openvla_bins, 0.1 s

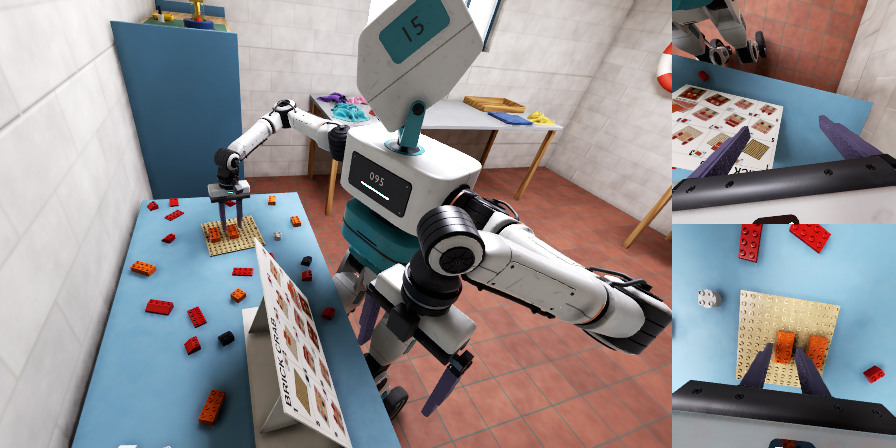R -379 3 1171, -13 81 58, -88 18 -44, 42. L 93 227 504, -12 81 58, 63 51 -58, 128. Base. Camera 1533, 12 -81 -58

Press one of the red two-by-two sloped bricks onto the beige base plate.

129 122 123 128 128 128 84 128 128 128 128 128 128 255 128 128 128
